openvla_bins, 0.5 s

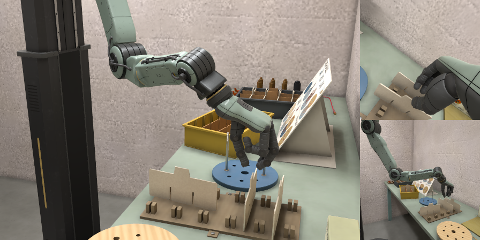R 174 95 968, 7 95 29, 95 3 -31, 18, tips 19 38 149, 30 74 150, 8 74 150, -13 49 79. Base. Camera 541, 0 -95 -31

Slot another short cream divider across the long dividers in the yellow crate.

129 160 138 128 128 128 14 128 133 128 128 124 128 128 124 128 128 128 128 128 128 128
